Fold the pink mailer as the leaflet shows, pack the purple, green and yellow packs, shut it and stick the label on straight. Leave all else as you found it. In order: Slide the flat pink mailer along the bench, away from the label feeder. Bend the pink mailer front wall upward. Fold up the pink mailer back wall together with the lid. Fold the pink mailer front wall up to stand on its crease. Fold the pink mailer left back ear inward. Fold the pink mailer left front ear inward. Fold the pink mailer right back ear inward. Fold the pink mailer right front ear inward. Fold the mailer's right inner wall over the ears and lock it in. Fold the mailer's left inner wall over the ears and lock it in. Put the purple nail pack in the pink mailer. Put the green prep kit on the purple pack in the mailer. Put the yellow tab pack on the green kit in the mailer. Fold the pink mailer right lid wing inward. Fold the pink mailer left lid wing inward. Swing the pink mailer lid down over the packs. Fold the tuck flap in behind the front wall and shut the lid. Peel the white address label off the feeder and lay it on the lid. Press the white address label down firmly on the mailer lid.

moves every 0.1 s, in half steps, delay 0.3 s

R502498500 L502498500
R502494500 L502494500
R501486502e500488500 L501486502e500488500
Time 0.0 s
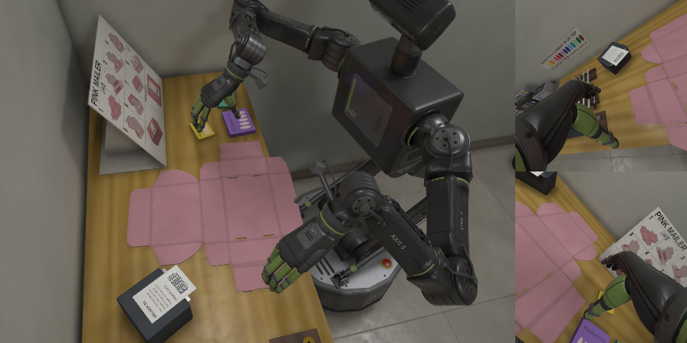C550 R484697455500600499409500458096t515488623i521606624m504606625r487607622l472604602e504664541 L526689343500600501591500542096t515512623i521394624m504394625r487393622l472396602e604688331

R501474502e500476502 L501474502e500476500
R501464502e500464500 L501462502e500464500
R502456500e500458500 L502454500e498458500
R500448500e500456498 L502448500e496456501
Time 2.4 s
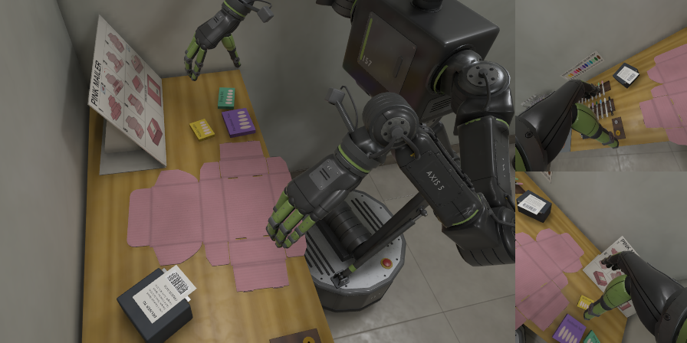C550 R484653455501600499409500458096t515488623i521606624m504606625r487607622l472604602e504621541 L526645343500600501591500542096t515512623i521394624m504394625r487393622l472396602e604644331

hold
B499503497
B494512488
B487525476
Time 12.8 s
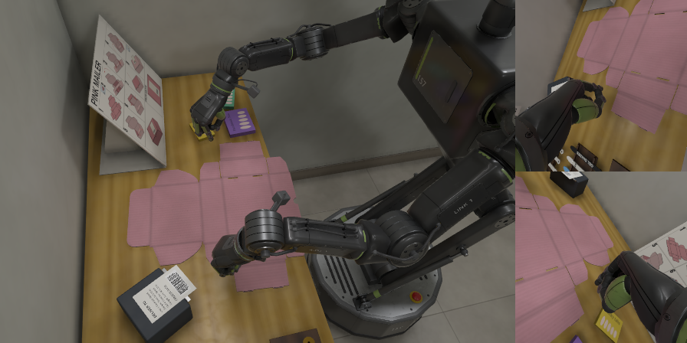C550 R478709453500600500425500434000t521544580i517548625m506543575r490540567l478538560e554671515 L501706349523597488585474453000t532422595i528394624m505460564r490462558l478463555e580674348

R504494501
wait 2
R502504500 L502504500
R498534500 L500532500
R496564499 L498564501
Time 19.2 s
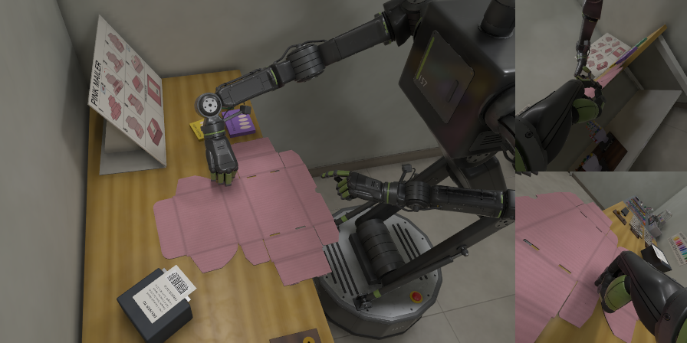C550 R489728427498600493535494407000t521544580i517547624m506543575r490540567l478538560e544665480 L571738425439577521572564475000t532422595i529390621m505460564r490462558l478463555e684693380

Ri500503501 L450490484
L468442488499502496500
L479412491497502493500
Ri499504501 L481402492497502493500
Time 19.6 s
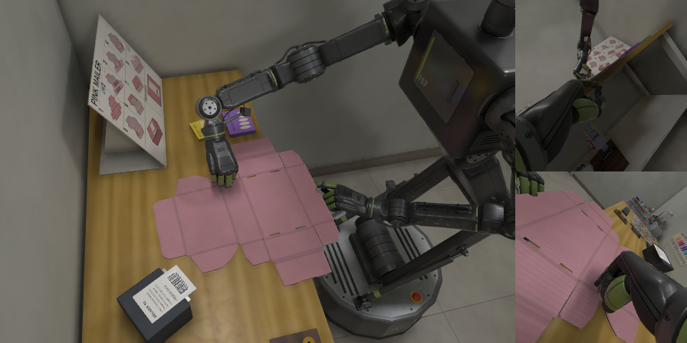C550 R490728426498600493536494407000t521544580i518545624m506543575r490540567l478538560e545665478 L561748424433571523567571477000t532422595i529390621m505460564r490462558l478463555e672700377

L474402490497502493500
L462406487498502491500
R501506502 L451414482498502491500i499499500
L443420481498502491500
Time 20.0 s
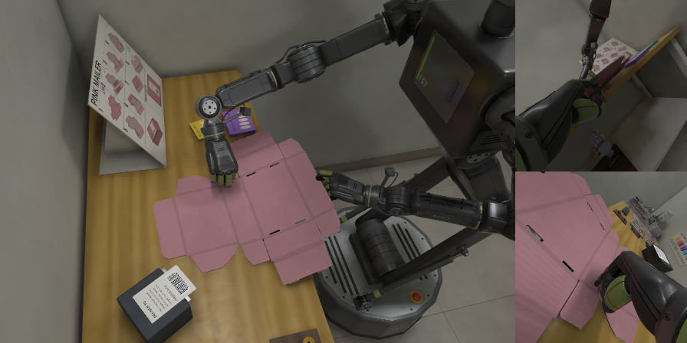C550 R489728426498600493536494407000t521544580i518545624m506543575r490540567l478538560e544665478 L556729422437574523569567474000t532422595i529391621m505460564r490462558l478463555e672700375

Ri499505502 L452440485497502493500i499499500
L477472493l500500499e462510487
Ri499506502 Li500498499e488504489
Ri499506502
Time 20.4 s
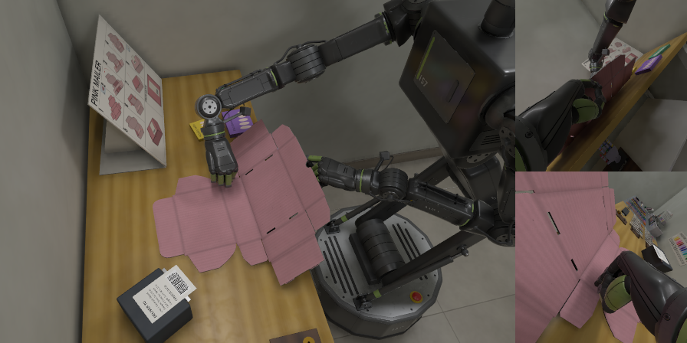C550 R489728426498600493536494407000t521544580i518545624m506543575r490540567l478538560e544665478 L545711418442578523572563471000t532422595i528391622m505460564r490462558l478463555e662704375

Ri499506502 Li500497499
Ri499507502 L482484496500502498500e471504485
L452458485499502494500e416510454
L428446475498502491500i500497499e381506440
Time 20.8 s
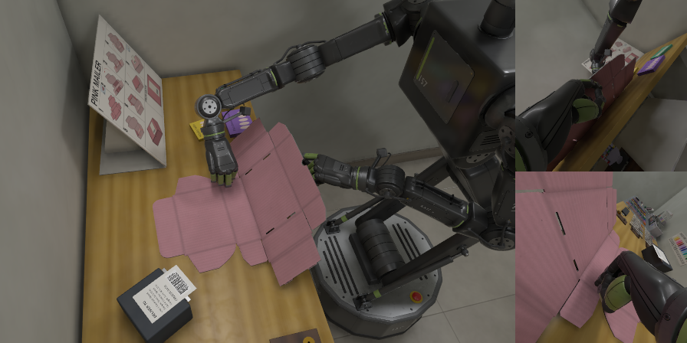C550 R489728426498600493536494407000t521544580i517547624m506543575r490540567l478538560e544665479 L544710418443579523573562471000t532422595i528391622m505460564r490462558l478463554e657706373

L418450471496502491500e377498453
L416462472496502491500
L414472472498504491500i500497499
Ri498507502 L451482482497502493500
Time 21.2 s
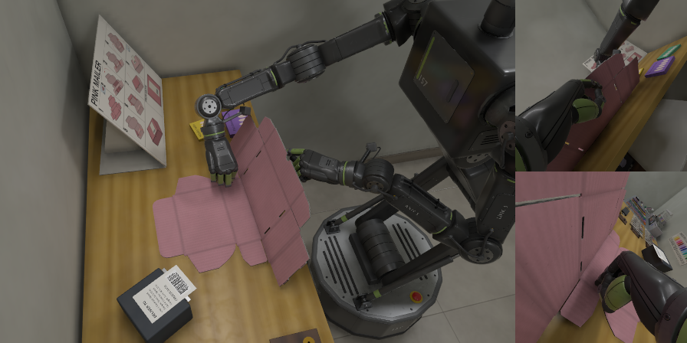C550 R489728427498600493536494407000t521544580i517547624m506543575r490540567l478538560e544665479 L533702414447582523575558468000t532422595i529390622m505460564r490462558l478463554e642707365

L522496503499502498500i500497498
L564496517497506495500i499497498
L563484512493512486500i499498499
Ri499503501 L548472507490516479500i499500500
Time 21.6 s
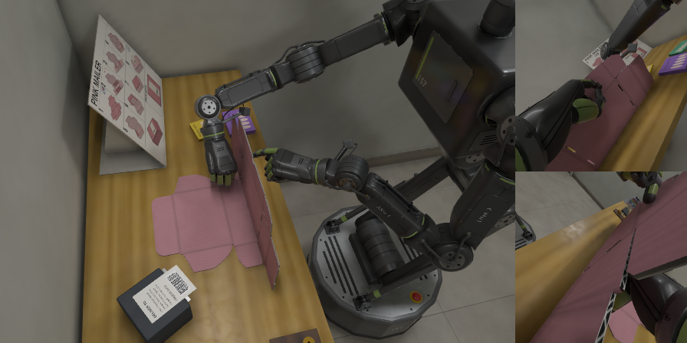C550 R489728426498600493536494407000t521544580i517549625m506543575r490540567l478538560e544665479 L520697410452585522578552465000t532422595i529389621m505460564r490462558l478463554e621704359

L542466506488520479500
L540454505487520478500i500501500
Ri499502500 L536436504487518476500
Ri499501500 L516430502487514476500
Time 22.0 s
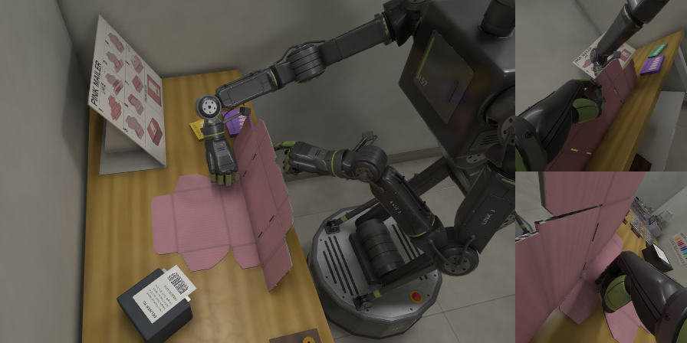C550 R489728427498600493536494407000t521544580i517550625m506543575r490540567l478538560e544665479 L533694412464591521579542454000t532422595i529388621m505460564r490462558l478463554e622703356

Ri499502500 L484440496485506476500i500501501
R501480506i499505502 L468474487485496478500e414446488
R500438510 L471522475486490480500e463466473
R498402510500504502500i500499500 L481558467488488483500
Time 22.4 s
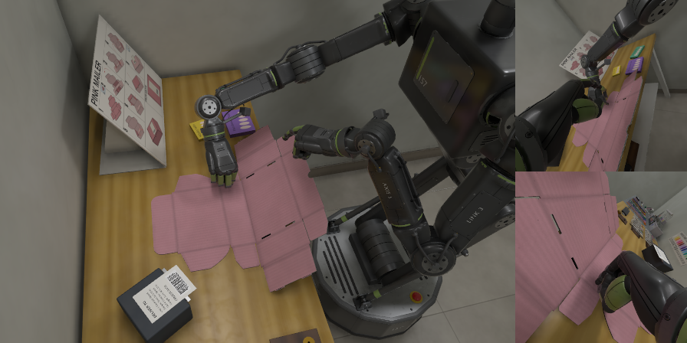C550 R489728426498600493536494407000t521544580i517550625m506543575r490540567l478538560e544665479 L538682412482597514578523442000t532422595i529389620m505460564r490462558l478463554e605696353

R496394507500508502500i501496499 L494572474491488486500
R490404500498516500500i501495499 L503582480494488490500
R482424490494526501500i501496499 L507586485496488493500
R479444483492532500500 L509588486495490495500
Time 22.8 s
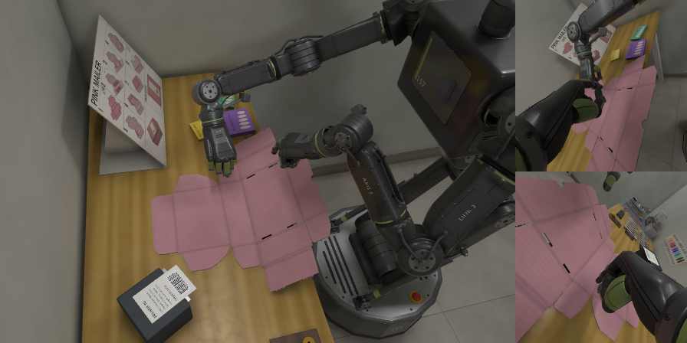C550 R488714428497600493534494406000t521544580i516553626m506543575r490540567l478538560e544665486 L533689406496600503584505446000t532422595i528390622m505460564r490462558l478463554e595689350

R480458481492534500500e500496516 L512588491497490495500
R478464481491536502500 L515576495498486501500e555528513
R478466479491536502500 L516554504502480511500e562532525
R480468479491536502500 L516536510504476517500e566530527
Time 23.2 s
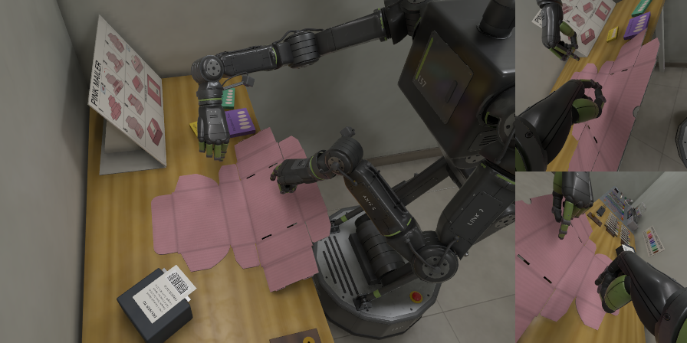C550 R484699425495599489514490402000t521544580i517549625m506543575r490540567l478538560e543662491 L534708403502600499588498453000t532422595i529390622m505460564r490462558l478463554e604694348

R480470479491536502500 L516532512503474521500e564528525
R480470479491534502500 L515532514503474521500e564524527
R480472479491534502500 L513534515506474520500e564520533
R478470479491536502500 L511532515506476520500e561516537
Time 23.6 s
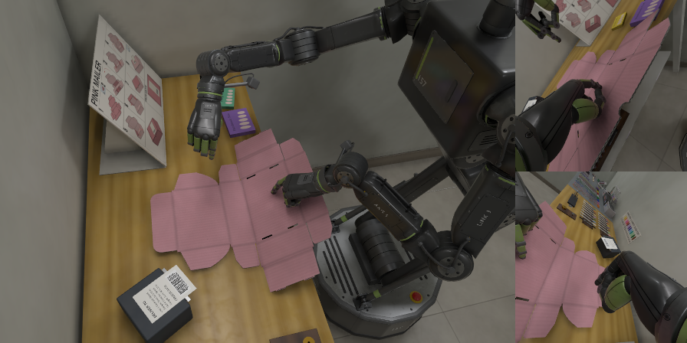C550 R479692420490598484488483402000t521544580i517548625m506543575r490540567l478538560e543662494 L537720404494600501595506468000t532422595i529390622m505460564r490462558l478463554e618701352

R478470479491536502500 L511534513504478519500
R481470477491534502500 L508536508501482515500
R481470477493534503500 L505534505501492506500
R481470477493536503500 L502528500
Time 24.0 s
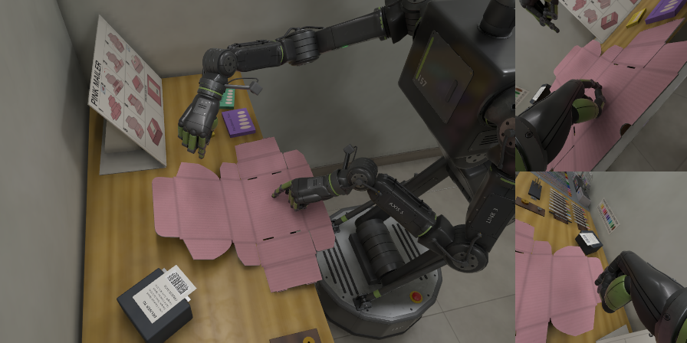C550 R474685415484597481463476410000t521544580i517548625m506543575r490540567l478538560e543662494 L539728407479598503597521487000t532422595i529390622m505460564r490462558l478463554e632705359

R479470477491536502500
R479470477491536502500
R478470479491536502500
R478470479491536502500 Li500504501
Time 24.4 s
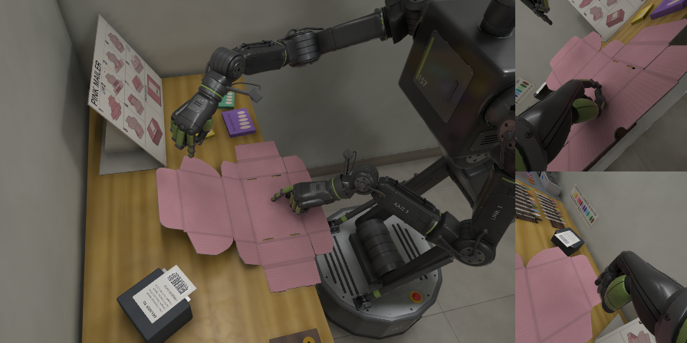C550 R469679410477595480442470425000t521544580i517548625m506543575r490540567l478538560e543661491 L539733408473596503596527493000t532422595i528387620m505460564r490462558l478463554e638707364

R479470477491536502500 Li500505502
R486476482493528503500 Li500506502
R496486493
Li500506502
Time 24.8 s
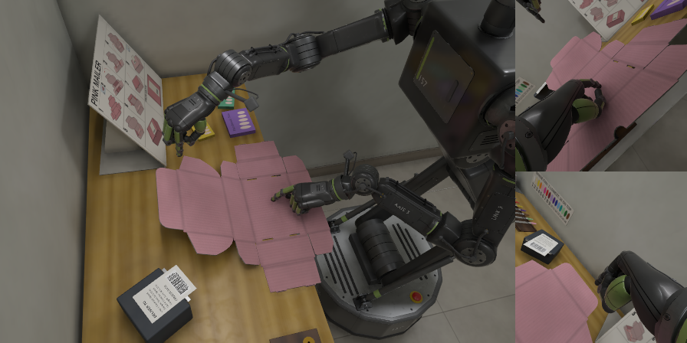C550 R463672405470593480425464445000t521544580i517548625m506543575r490540567l478538560e542660484 L539733408472596503596528493000t532422595i529387620m505460564r490462558l478463554e639707363

R501498502500500500500 Li500507503
hold
hold
Li499508503
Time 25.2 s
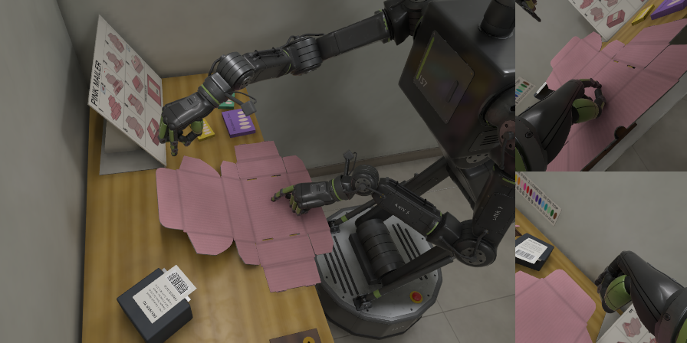C550 R462670403468593481420463452000t521544580i517548625m506543575r490540567l478538560e542659480 L539733408472596503596528493000t532422595i529388620m505460564r490462558l478463554e639707363

R500500500
hold
Li499508503
Li499509503
hold
R498504501500502502500
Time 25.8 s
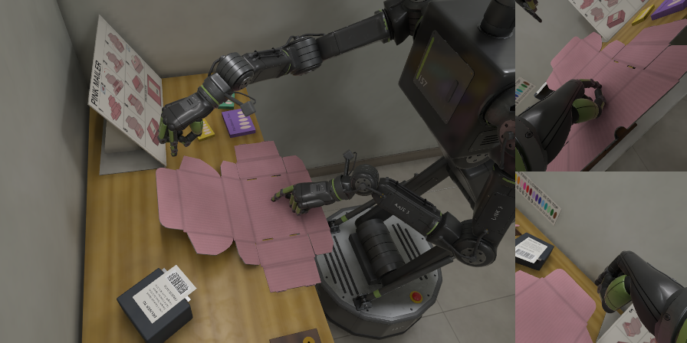C550 R462670403468593481420463452000t521544580i517548625m506543575r490540567l478538560e542659480 L539733408472596503596528493000t532422595i529389621m505460564r490462558l478463554e639707363

R470530505502506509500 Li499509503
R441560507504510517500
R426574508503514521500
R428576508505514522500 Li499509503
R447576506504510517500 Li499510503
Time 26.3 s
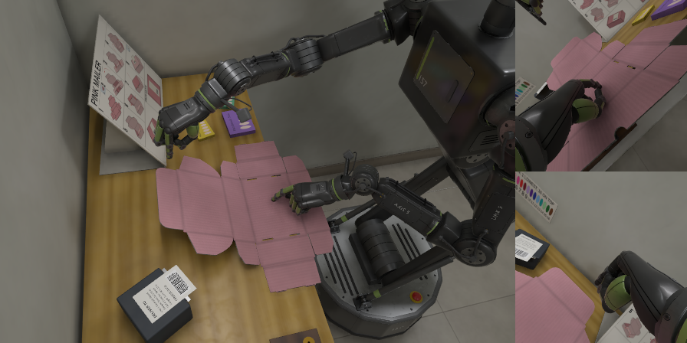C550 R457675404463591483421460454000t521544580i517548625m506543574r490540567l478538560e542660479 L539733408472596503596528493000t532422595i529389621m505460564r490462558l478463554e639707363

R470574505503506513500
R492570506502504509500
R509556506500502502500
R523506505503498486500
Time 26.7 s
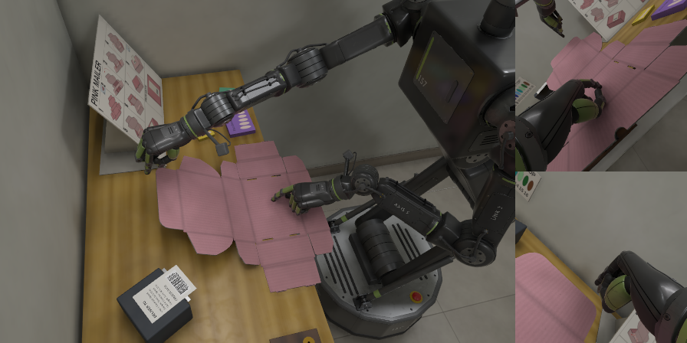C550 R443691406450586490423451459000t521544580i517548625m506543575r490540567l478538560e544661470 L539733408472596503596528493000t532422595i529390621m505460564r490462558l478463554e639707363

R533458508509494471500
R544434506510490465500
R550438507510486465500i500499500
R551440510512482468500
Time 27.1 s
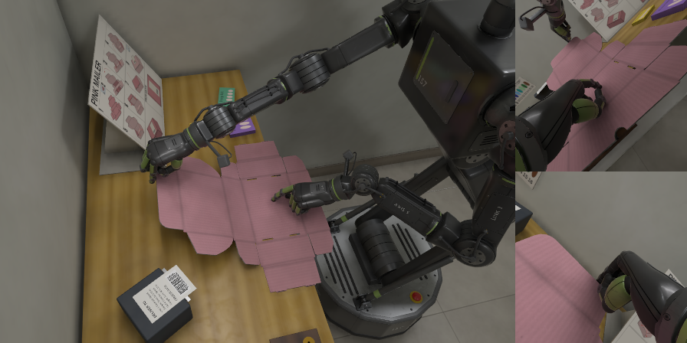C550 R445698407454589492421455458000t521544580i517548625m506543574r490540567l478538560e546665469 L539733408472596503596528493000t532422595i529390621m505460564r490462558l478463554e639707363

R557442511511478470500i500497499e481462522
R569442514509474478500i500497499 Li499510503
R580446516508468483500
R588452520507464487500
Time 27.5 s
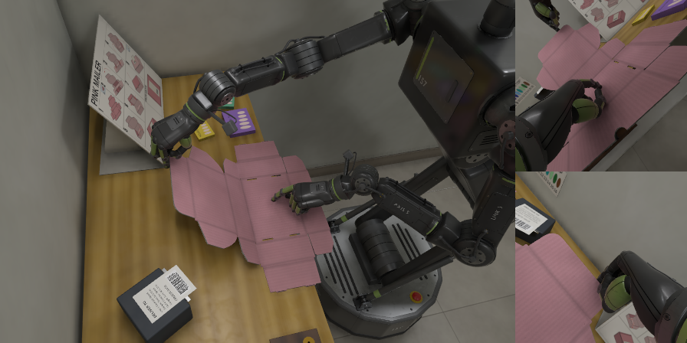C550 R456685409478598496418479447000t521544580i517549625m506543574r490540567l478538560e542658474 L539733408472596503596528493000t532422595i529390621m505460564r490462558l478463554e639707363

R590460521507464487500
R592468519505466487500
R594472520503466486500
R594480520503464486500
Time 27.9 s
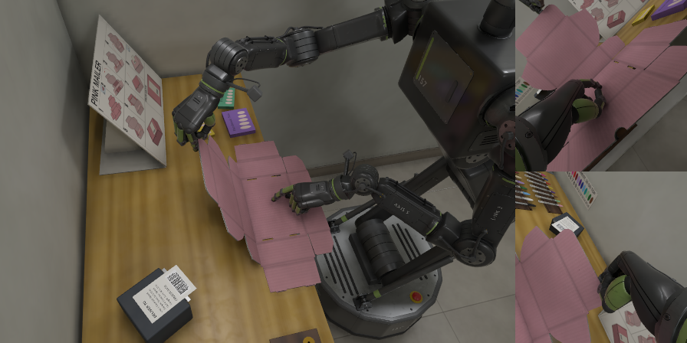C550 R475675413491600498431492428000t521544580i517548624m506543574r490540567l478538560e540656484 L539733408472596503596528493000t532422595i529390621m505460564r490462558l478463554e639707363

R594488520503464488500
R594498520501466488500
R594506518499466485500e511518531
R592514517499464485500
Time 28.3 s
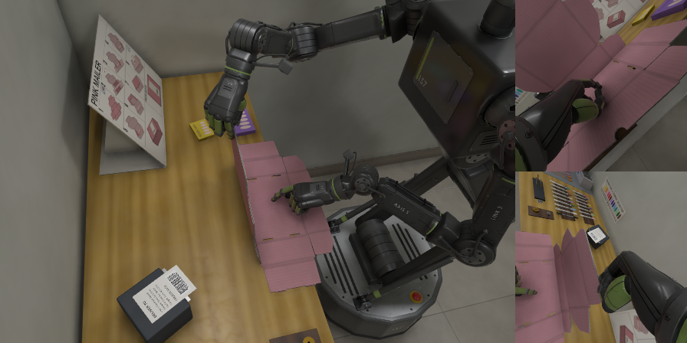C550 R496670416500600500453500412000t521544580i517548624m506543574r490540567l478538560e541657492 L539733408472596503596528493000t532422595i529390621m505460564r490462558l478463554e639707363

R589524516499466485500i500499500
R579540514499472487500
R561556512498476489500 Li499510504
R524574503499486494500
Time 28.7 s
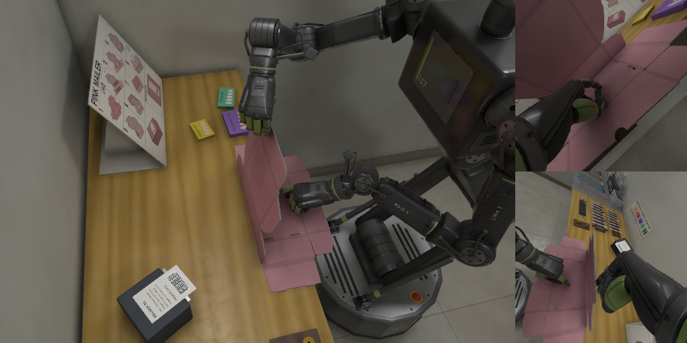C550 R517672420510600502478504402000t521544580i517548624m506543574r490540567l478538560e544662498 L539733408472596503596528493000t532422595i529390621m505460564r490462558l478463554e639707363

R489590495
R463594490i499502501 Li499510503
R450590486
R443588487500500500500 Li499510503
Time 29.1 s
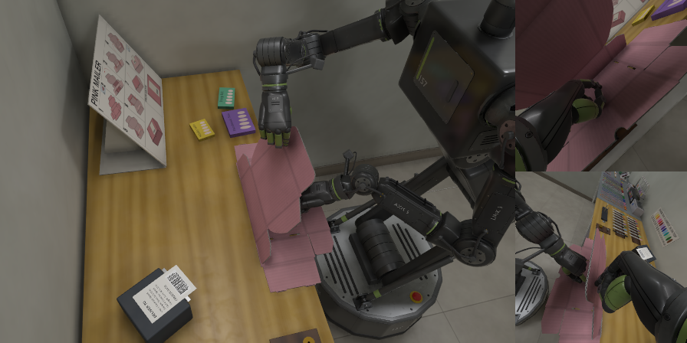C550 R526687422515599503493504400000t521544580i518546624m506543574r490540567l478538560e549670503 L539733408472596503596528493000t532422595i529390622m505460564r490462558l478463554e639707363

R443586487
R453578489
R467566490
R487550495 Li499510502
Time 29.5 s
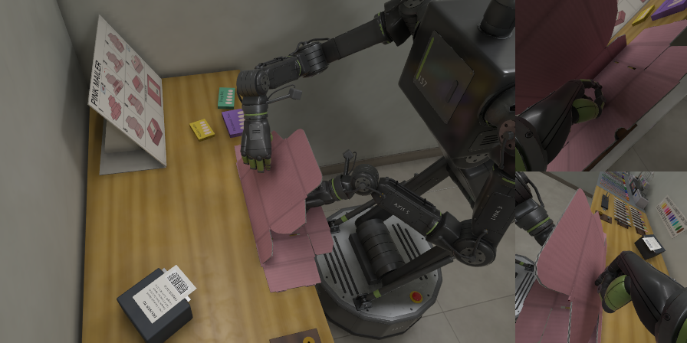C550 R515707420516599503493504400000t521544580i517548624m506543574r490540567l478538560e552675499 L539733408472596503596528493000t532422595i529390622m505460564r490462558l478463554e639707363

R502538500
R506520501498500500500
Li499510503
Li499511503
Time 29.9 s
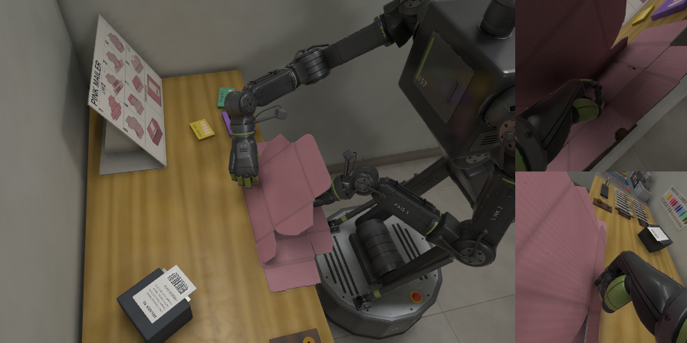C550 R509720419515599503492504400000t521544580i517547624m506543574r490540567l478538560e552677493 L538733408472596503596528493000t532422595i529390621m505460564r490462558l478463554e639707363

Ri499502501
Ri499503501 Li499511504
Li499510504
hold
Ri499504501
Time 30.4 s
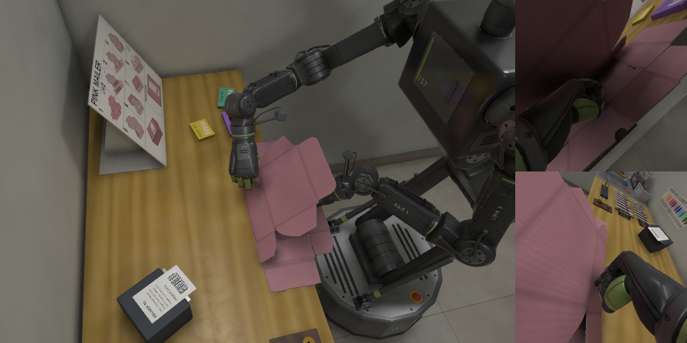C550 R509721418515599502493503400000t521544580i518546624m506543574r490540567l478538560e553678493 L538733408472596503596528493000t532422595i529390621m505460564r490462558l478463554e639707363

hold
Ri499505501
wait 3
Ri499506502
hold
R504500501
R494470499i499506502
R484432496502500500500i499506502
R486406497 Li499510503
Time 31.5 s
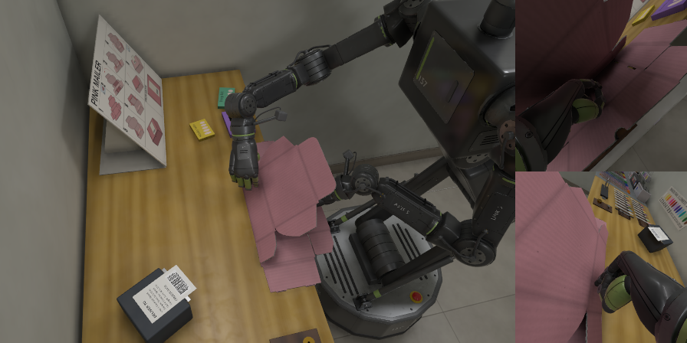C550 R509721419515599502493503400000t521544580i517546624m506543574r490540567l478538560e553678493 L539733408472596503596528493000t532422595i529390622m505460564r490462558l478463554e639707363

R498402500
R503400503
R503400503i500499500
R504402501
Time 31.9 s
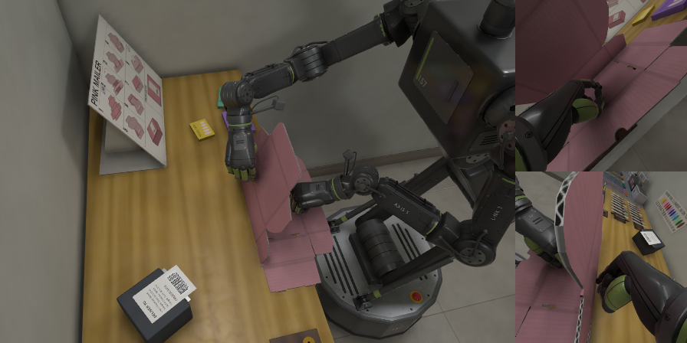C550 R506709418515599503493504400000t521544580i516553626m506543574r490540567l478538560e549673493 L538733408472596503596528493000t532422595i529390622m505460564r490462558l478463554e639707363

R500406500i500498499
R477414495 Li499510502
R453422489i501495499
R450428486500500502500i500498500
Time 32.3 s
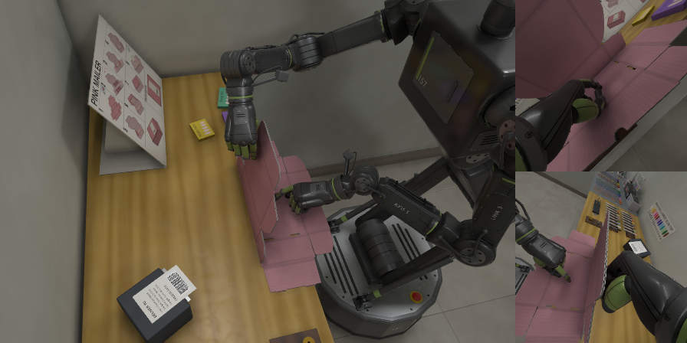C550 R507687418515599503492504400000t521544580i516552626m506543574r490540567l478538560e545665493 L538733408472596503596528493000t532422595i529390622m505460564r490462558l478463554e639707363

R458428488500500508500i501496499
R479428495497500520500i500499500 Li499509503
R500432502496500528500 L507510497
R505458503496500519500
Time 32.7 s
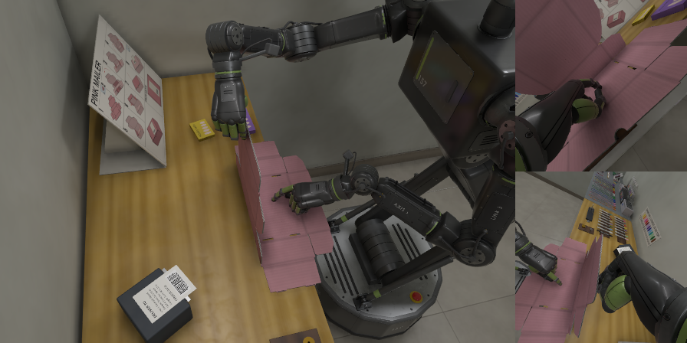C550 R498670417515599502492504400000t521544580i517549625m506543574r490540567l478538560e539652486 L538733408472596503596528493000t532422595i529391621m505460564r490462558l478463554e639707363

Li499510504
Li499511504
hold
Li499510503
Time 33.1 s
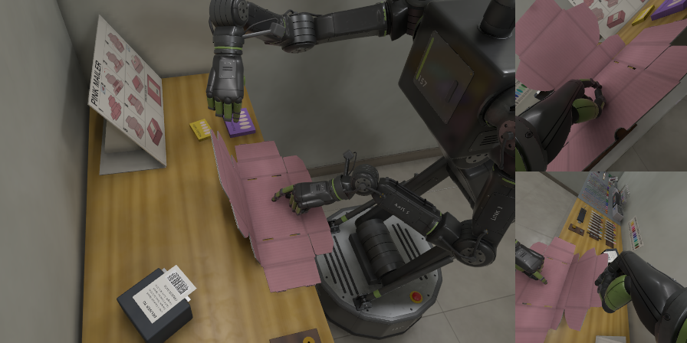C550 R495656416500600500492500400000t521544580i517548624m506543574r490540567l478538560e537646486 L539733408472596503596528493000t532422595i529390621m505460564r490462558l478463554e639707363

hold
Rt500500502i499503501
R502498500t499498518i498517504 Li499509503
Rt497481538i497537503
Rt495458541i498548499
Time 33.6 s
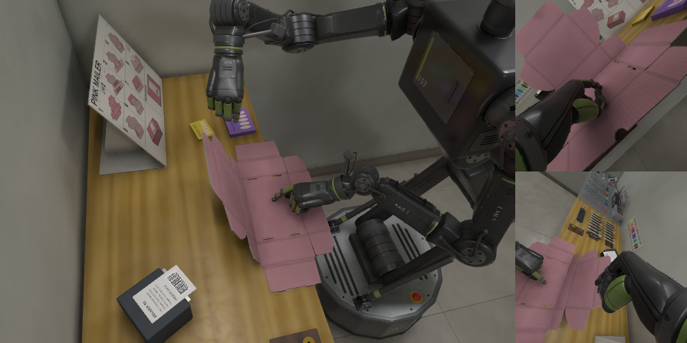C550 R495657416500600500492500400000t521544580i517548625m506543574r490540567l478538560e537646486 L539733408472596503596528493000t532422595i529391622m505460564r490462558l478463554e639707363

Rt496448525i500542496 Li499509503
Rt498462507l501501500
Rt499481498
Rt499493498 Li499509503
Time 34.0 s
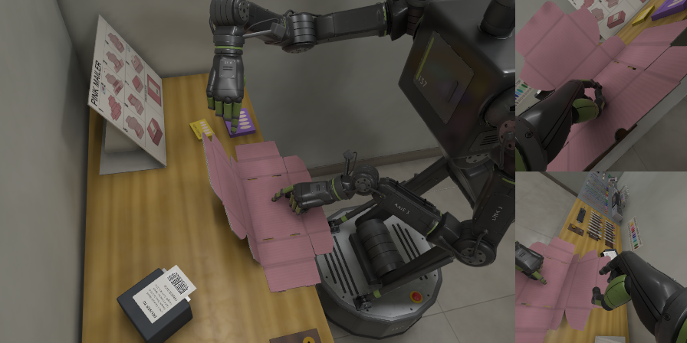C550 R495657416500600500492500400032t517518623i514586628m506543575r490540567l478538560e537646486 L539733408472596503596528493000t532422595i529391622m505460564r490462558l478463554e639707363

R502498500
hold
R514508503500498500500t500513501i500491501
R541530509500494500500t500516501i500488501
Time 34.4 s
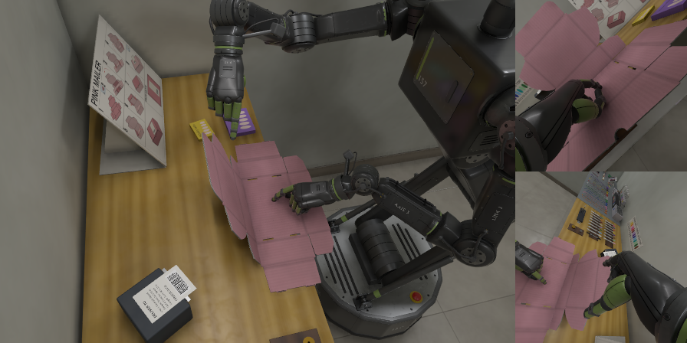C550 R495657416500600500492500400069t515489623i515604624m506543574r491540567l479539560e537646486 L539733408472596503596528493000t532422595i529391622m505460564r490462558l478463554e639707363

R564548515500490500500t500515501i500489500 L511502498499502496500i499508503
R572554517500488500500t500505500e521554544 L527482498500506502500
R573554515500486500500t500504500i500503499 L546472498500512508500i499508502
R575554513500486500500t500517499i500489500m500500498r500500498l500500498 L560482506502518517500i500501500
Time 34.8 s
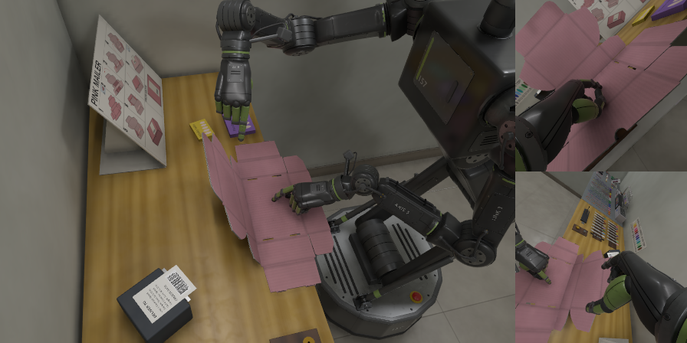C550 R501661417500600500495500400052t515501624i515593627m506543574r491540567l479539560e538650489 L539733408472596503596529493000t532422595i529391622m505460564r490462558l478463554e639707363

R563560511500488500500t500504500i500495500m500500499r500500499l500500499 L571500514505522524500i501494498
R530576505500490500500t501513499i501483499m500500498r500500498l500500498 L574508517506524526500i501492498
R502588500500490500500t500492500i500503500m500500501r500500501l500500501 L570508518507524524500i501494498
R492594498499490498500 L567508520507524524500
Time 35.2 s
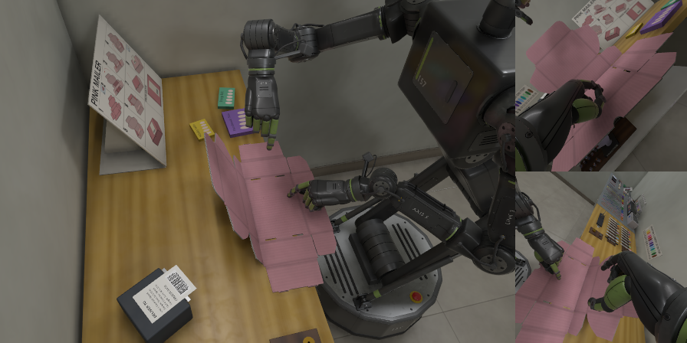C550 R517674420500600500506500400037t515513624i515586626m506544574r491540566l479539559e544662498 L549729409463593508591538484000t532422595i528397624m505460564r490462558l478463554e648705357

R490594498498490500500 L559516520506522526500
R492592498500492500500 L544538524507518524500
R496592499500494500500t500499500 L526558529507512522500
R499592498 L505574530508506520500
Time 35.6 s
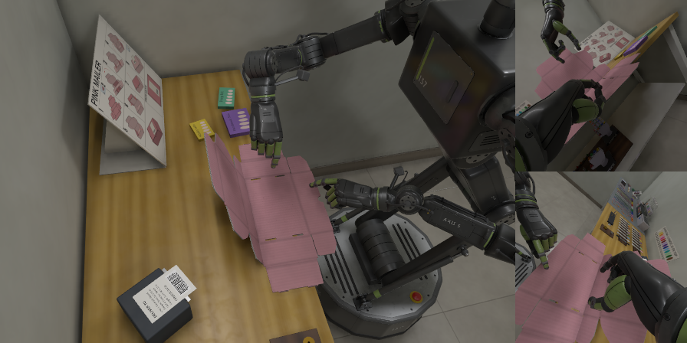C550 R518694420501600500513500401041t515509624i515585626m506543574r491540566l479539559e550672501 L564731414448583520578555471000t532422595i529390622m505460564r490462558l478463554e667698352

R498590500 L496570528509502516500
R500580500 L496536516
R502566499
R501550496
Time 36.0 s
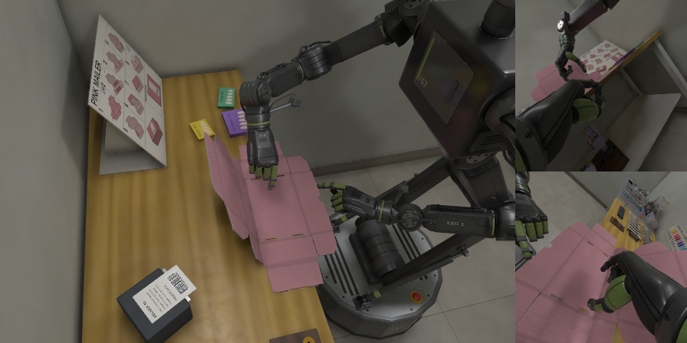C550 R517715420500600500517500401043t515507624i515587626m506543574r491540566l479539560e554679500 L567744420437573529566569469000t532422595i529390622m505460564r490462558l478463554e678697371

R500532498
R502516500498498500500 L500498500
R501512502
hold
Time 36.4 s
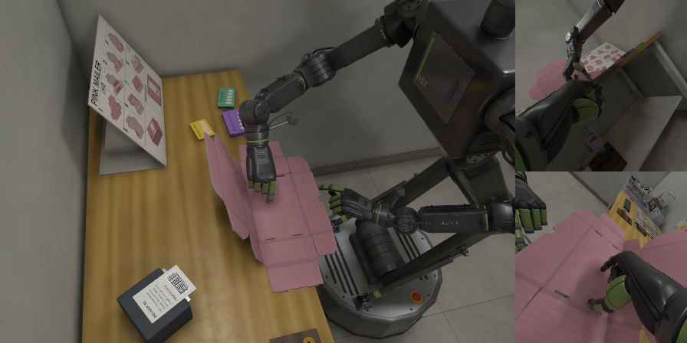C550 R517728420500600500517500401044t515506624i515587626m506543574r491540566l479539560e558683499 L567747421436571530564571470000t532422595i529390622m505460564r490462558l478463554e677698378

Rt500502501
Rt499503501
hold
Rt499501500 L496502499
Rt500506500i500494500m500500499r499500499l500500499 L496502501
Rt500513500i500488500m500500497r500500497l500500497
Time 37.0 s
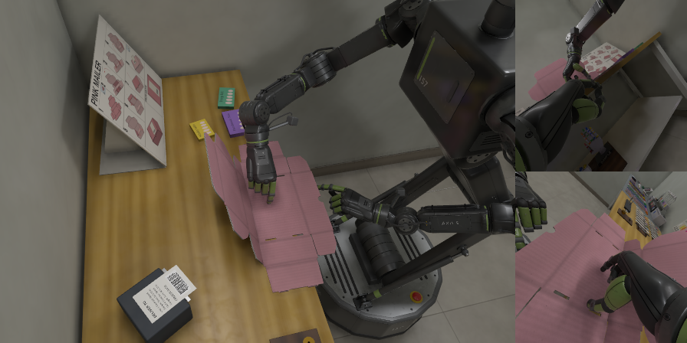C550 R517728420500600500518500402045t516505624i515587626m506543574r491540566l479539560e558683498 L567747421436571530564571470000t532422595i529390622m505460564r490462558l478463554e677698378

Rt500519499i501482499l501500497
Rt500516499i501487499m500500497r500500497
Rt500509500i501498500m500500497r500500497l501501498 L496500499
Rt500503500i500507500m500500497l500500498 L479498493
